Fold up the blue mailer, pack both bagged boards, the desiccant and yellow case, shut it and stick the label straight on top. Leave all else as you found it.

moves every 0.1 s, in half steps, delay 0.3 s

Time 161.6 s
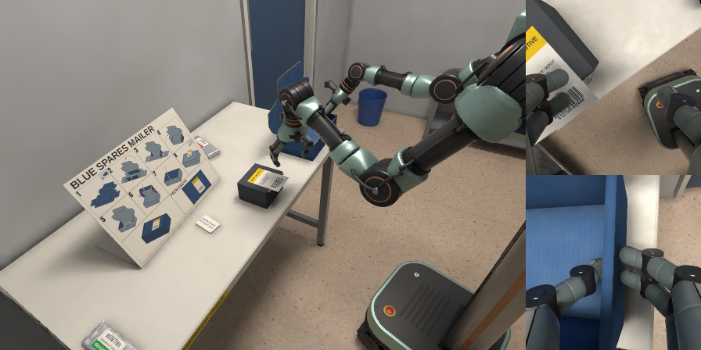C540 R547671550445583509542518589012t500486645i512515646m488515646e639615492 L507652454494598517594500533078t500548645i512453647m488453646e561627392

Rt500481500i500519500m500520500
hold
hold
Rt500498500i500502500
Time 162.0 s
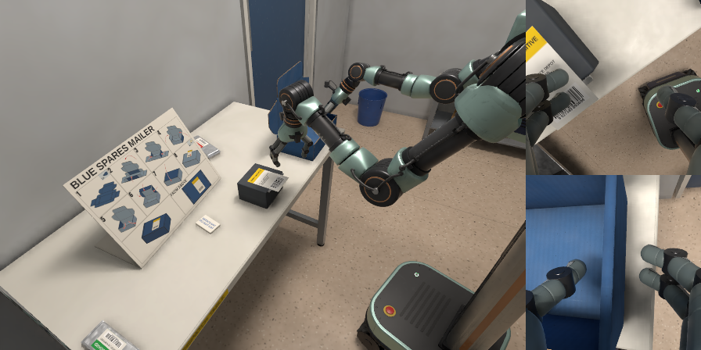C540 R547671550445583509542518589064t500459646i512540647m488539647e639615492 L507652454494598517594500533078t500548645i512453647m488453646e561627392

hold
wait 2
R505482497
R506452496
R506432496
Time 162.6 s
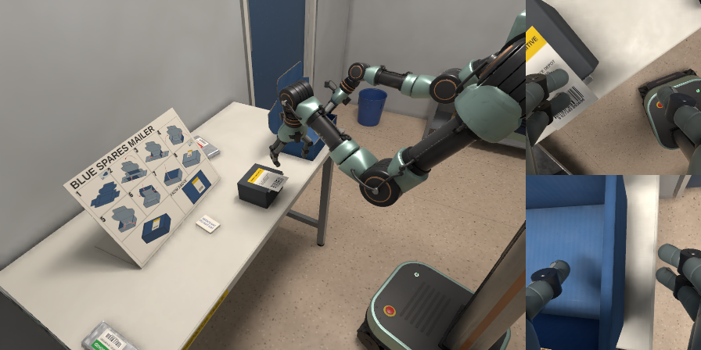C540 R547671550445583509542518589078t500452646i512547647m488547647e639615492 L507652454494598517594500533078t500548645i512453647m488453646e561627392

R508430494
R529436491500502500500
R565450482501504498500
R593470481499508497500
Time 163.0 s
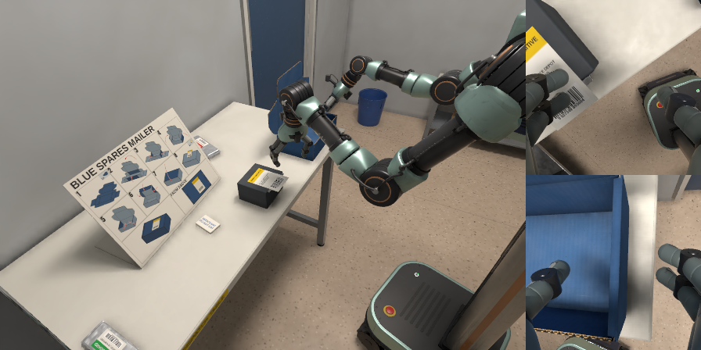C540 R548661550445583509542518589078t500452646i512547647m488547647e639617491 L507652454495598517594500533078t500548645i512453647m488453646e561627392

R605492489497512495500
R609508497499516491500
R607514496501516490500
R608512492501516490500
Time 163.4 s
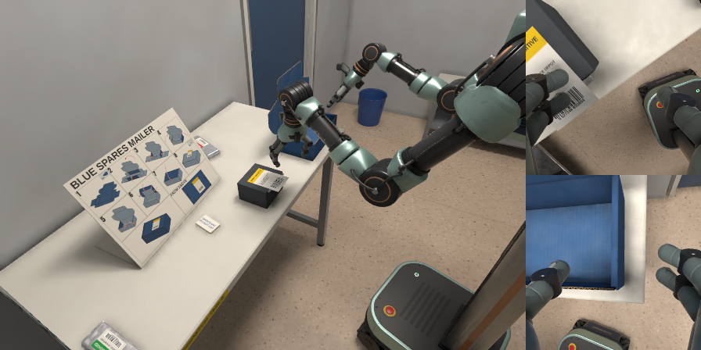C540 R566652546448584513548517586078t500452646i512547647m488547647e651626485 L508652454495598517594500533078t500548645i512453647m488453646e561627392

R608508488501518490500
R608504480501516490500
R606500473501514490500
R605494466502514488500
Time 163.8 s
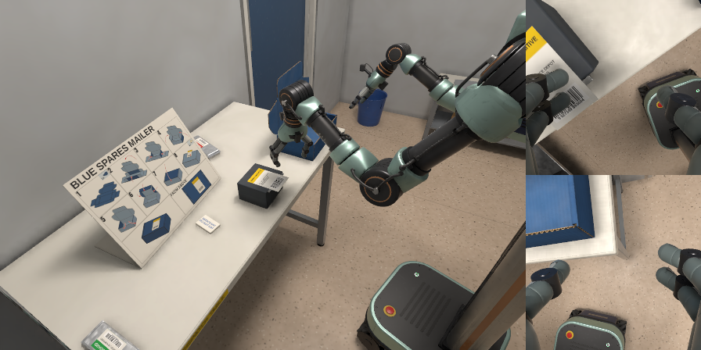C540 R587654545455587519558513580078t500452646i512547647m488547647e667634481 L507652454495598517594500533078t500548645i512453647m488453646e561627392

R600490460504512489500
R598484455504510489500
R594480447504510489500
R569482458503508491500
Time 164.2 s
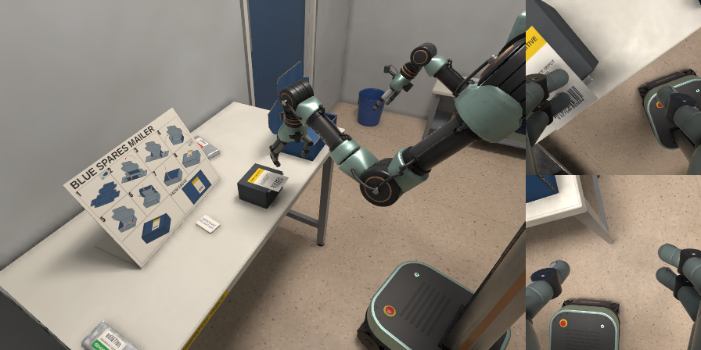C540 R612653537465590526568505573078t500452646i512547647m488547647e687637476 L508652454495598517594500533078t500548645i512453647m488453646e561627392

R532490479 L501498498
hold
R499500502
hold
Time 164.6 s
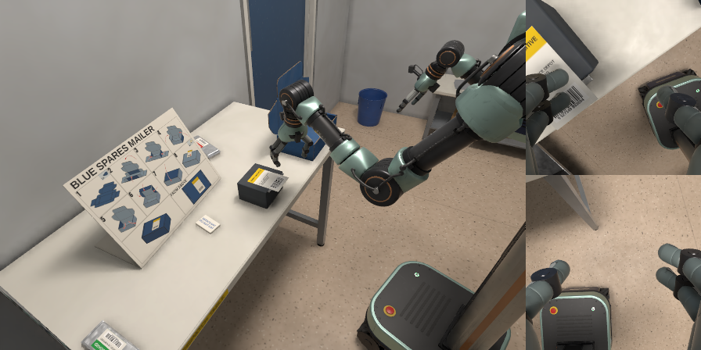C540 R627650529472591530572500569078t500452646i512547647m488547647e700636472 L508652454494598517594500533078t500548645i512453647m488453646e561627393

hold
B503502503
B510509512
B521518524
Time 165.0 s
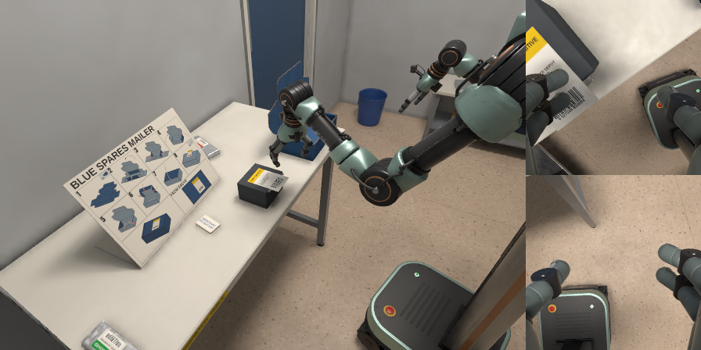C540 R627650529472591529572500569078t500452646i512547647m488547647e700636472 L507652454494598517594500533078t500548645i512453647m488453646e561627393

B531527535
B538535545
R491500497 B542540550
B543540551
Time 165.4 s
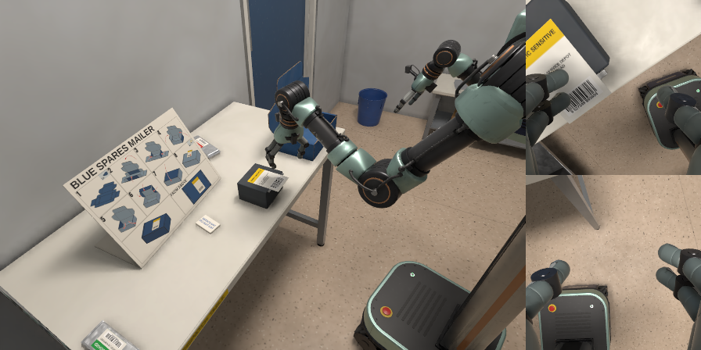C540 R609650528470591527567500574078t500452646i512547647m488547647e684636476 L495651446493598516592500539078t500549645i512453647m488453646e552627387

B541537548
B537534545
B529527536
B521519526
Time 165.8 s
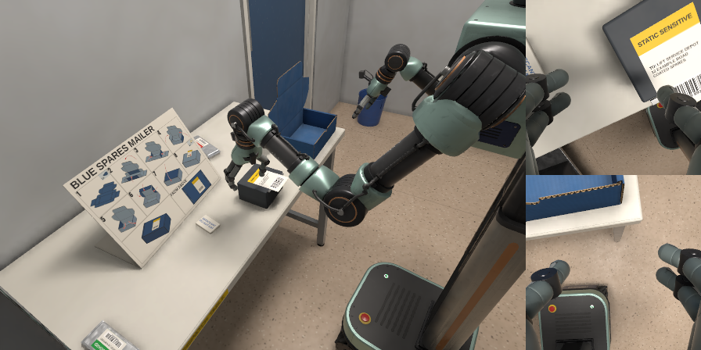C540 R568651521467592523557499582078t500452646i512547647m488547647e648636480 L466653424492599515586499551078t500549645i512453647m488453646e530627372

B510509512
hold
B500500501
B501501502
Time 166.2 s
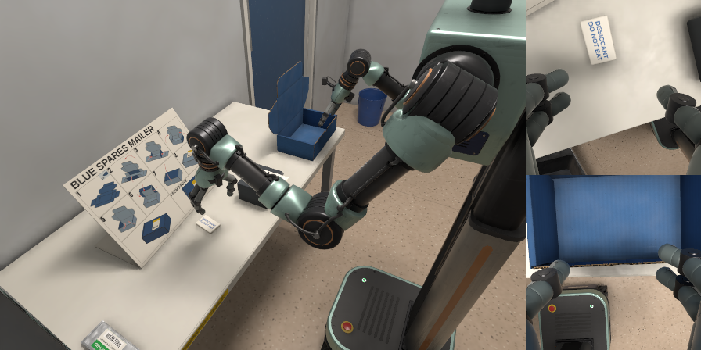C540 R542650513465592520549499587078t500452646i512547647m488547647e629636480 L450653406490598515580499559078t500549645i512453647m488453646e520627363

B503502502
B504503503
B504504505
B505504506
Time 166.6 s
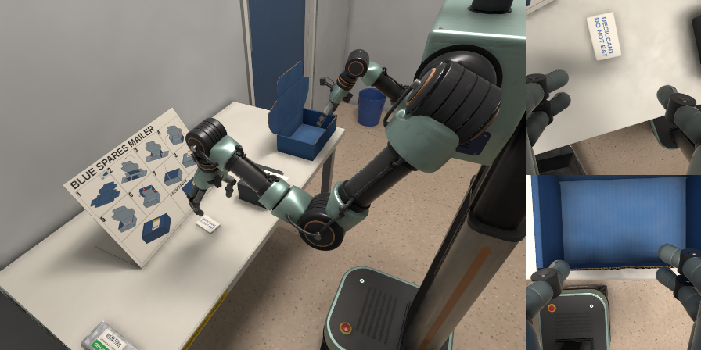C540 R543650513464591520548500588078t500452646i512547647m488547647e628636480 L451652406489598514580500560078t500549645i512453647m488453646e520627363

B505504506
B506505506
B506506507
B507506508
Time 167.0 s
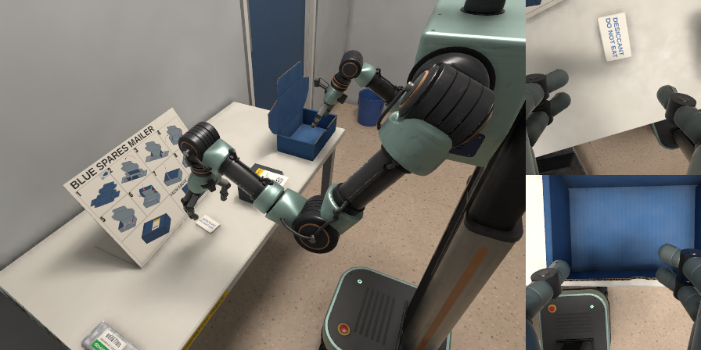C540 R537650511464591519547500588078t500452646i512547647m488547647e624636480 L447652403490598514579500561078t500549645i512453647m488453646e518627361

B507506508
B508506508
B508507509
B508507510
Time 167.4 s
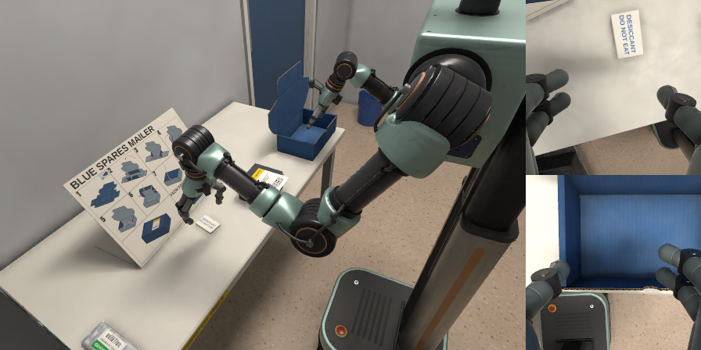C540 R530650509464591518544500590078t500452646i512547647m488547647e618636479 L443652398489598514578500563078t500549645i512453647m488453646e515627358

B508507509
B508507509
B508507509
B508507509
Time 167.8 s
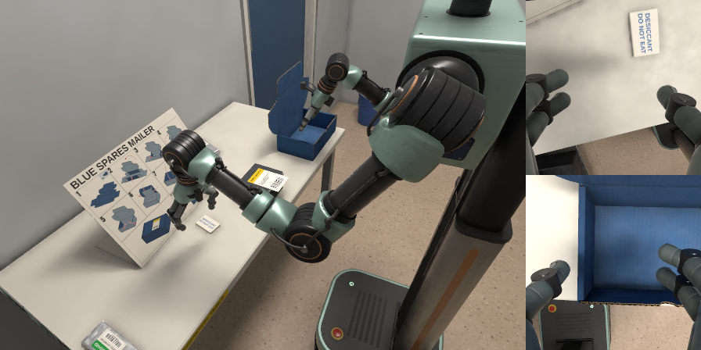C540 R524650506464591517542500591078t500452646i512547647m488547647e612636479 L440652393489598513576500565078t500549645i512453647m488453646e511627354

B508507509
B507506509
B507506508
B506506507
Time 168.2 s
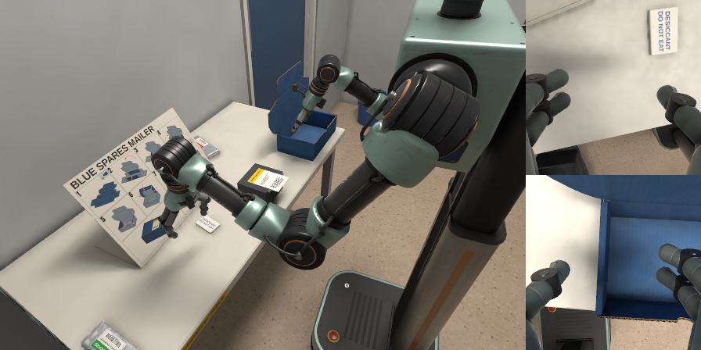C540 R516650502463591516539500592078t500452646i512547647m488547647e605636478 L435652387488598513574500567078t500549645i512453647m488453646e508627351

B506505507
B506504507
B505504506
B504504505
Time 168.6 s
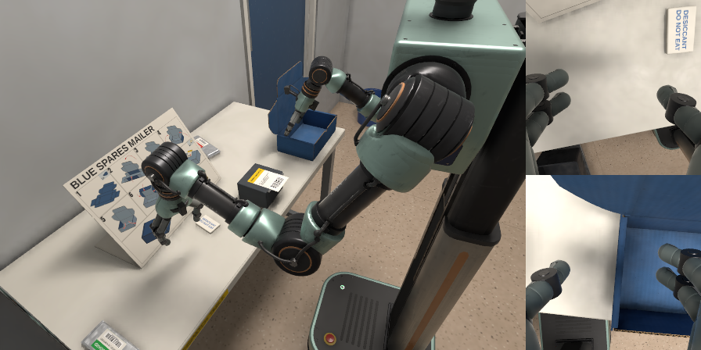C540 R509650499463591515537500593078t500452646i512547647m488547647e599636477 L431652382488598513572500569078t500549645i512453647m488453646e506627348

B503503504
B503502503
B502502502
hold
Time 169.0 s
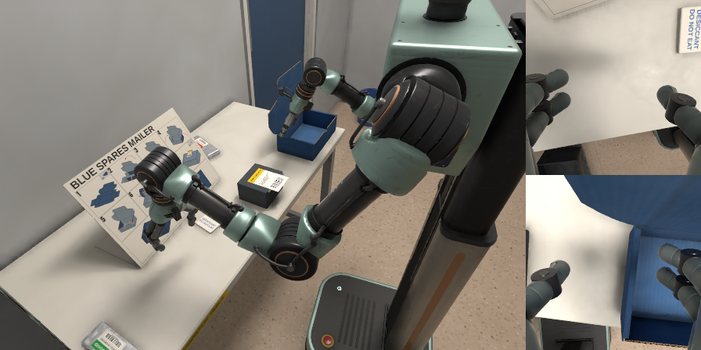C540 R506651498462591515536500593078t500452646i512547647m488547647e596636476 L429652379488598513571500570078t500549645i512453647m488453646e504627346

B501501501
hold
hold
hold
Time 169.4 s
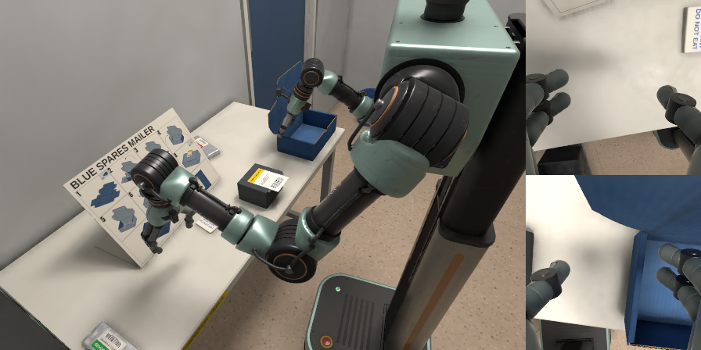C540 R504650497462591515535500594078t500452646i512547647m488547647e595636476 L429652378488598513571500570078t500549645i512453647m488453646e504627345

B501500501
B502501502
hold
B501502502
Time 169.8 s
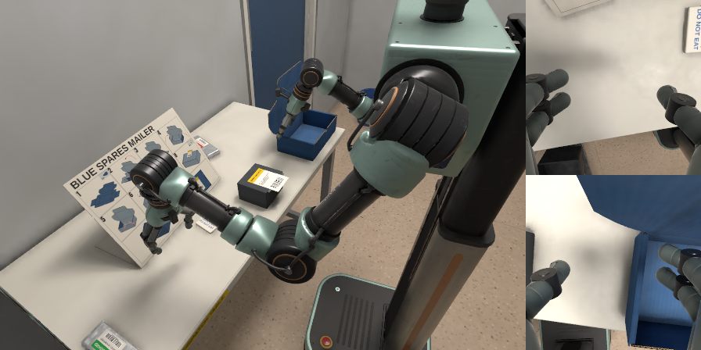C540 R504650497462591515535500594078t500452646i512547647m488547647e594636476 L428652377488598513571500571078t500549645i512453647m488453646e503627345

B502502503
B503502503
B503502503
B503502503
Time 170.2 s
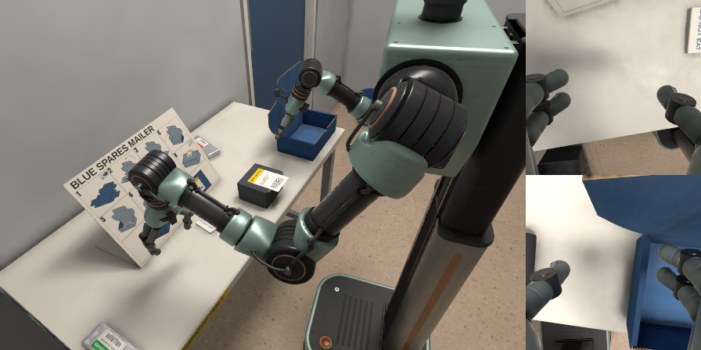C540 R502650496462591514534500594078t500452646i512547647m488547647e593636476 L428652376488598512570500571078t500549645i512453647m488453646e503627344

B502502503
B503503503
B503503504
B503503504
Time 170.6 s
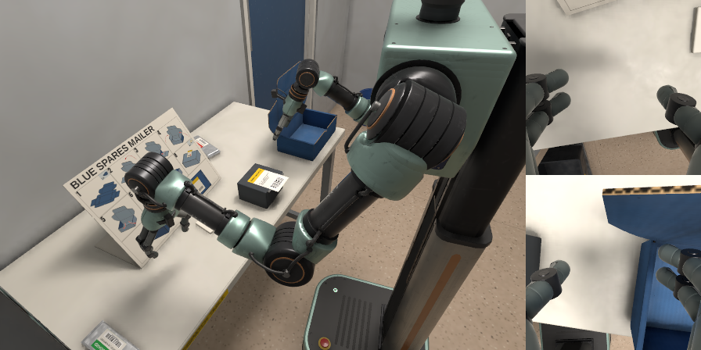C540 R500651495462591514534500594078t500452646i512547647m488547647e590636476 L426652374488598512570500572078t500549645i512453647m488453646e502627343

B503503504
B504503504
B504503504
B504504505
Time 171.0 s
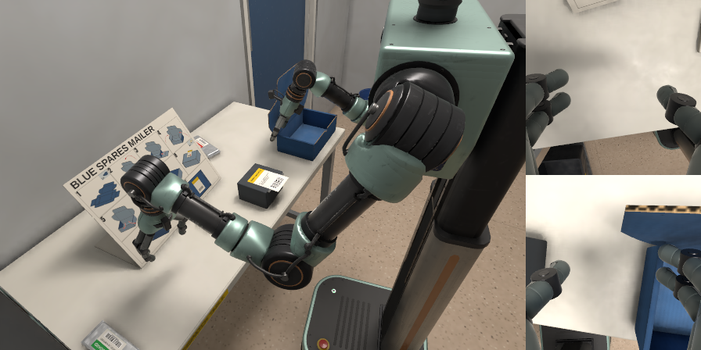C540 R497650493462591514533500595078t500452646i512547647m488547647e588636475 L425652372488598512569500572078t500549645i512453647m488453646e501627341

B504504505
B504503505
B504503504
B504504504
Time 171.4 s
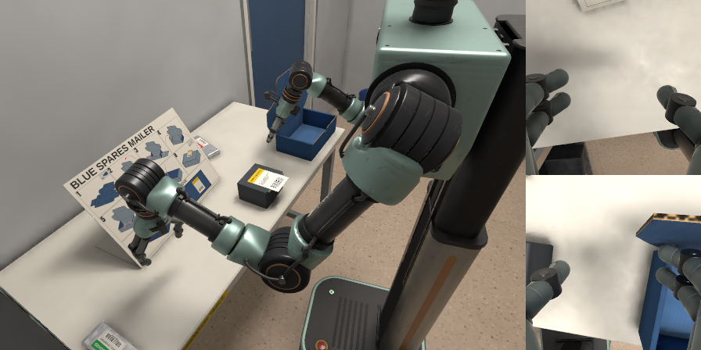C540 R494651491462591513531500595078t500452646i512547647m488547647e584636474 L423652369487598512568500573078t500549645i512453647m488453646e499627339

B504504505
B505503505
B504503505
B504503505
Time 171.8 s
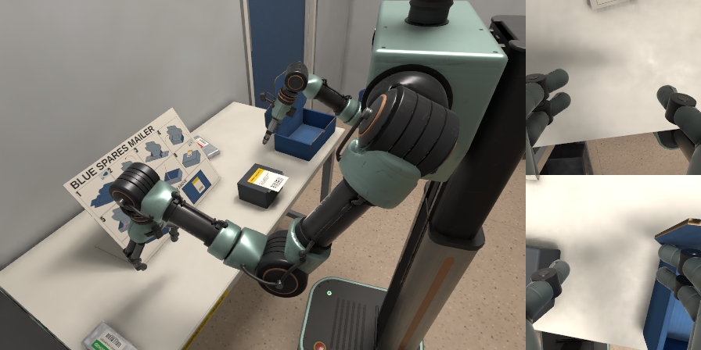C540 R490650489461591512530500595078t500452646i512547647m488547647e581636473 L421652365487598512567500574078t500549645i512453647m488453646e498627337

B504504504
B504504504
B504503504
B503503504
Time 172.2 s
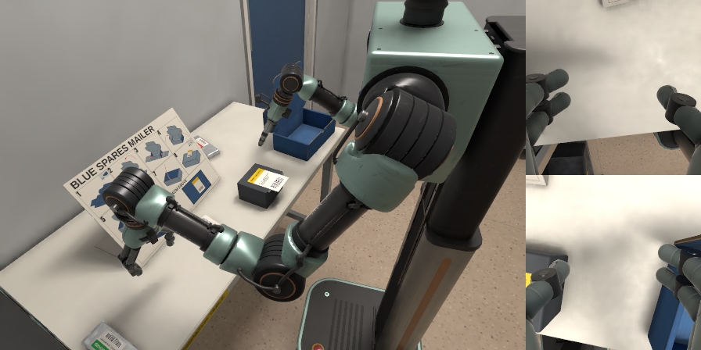C540 R486650487461591512529500596078t500452646i512547647m488547647e578636473 L419652363487598512566500575078t500549645i512453647m488453646e496627335

B503503504
B503503504
B503502504
B503502503
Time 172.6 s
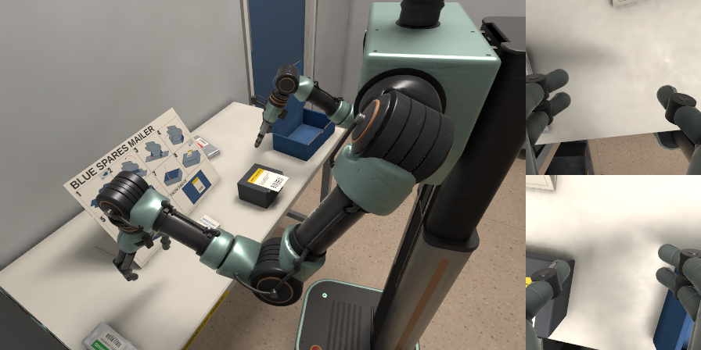C540 R483650484461591511527500596078t500452646i512547647m488547647e575636472 L418652359487598511565500576078t500549645i512453647m488453646e495627333

B503502503
B503502503
B502502503
B502502502
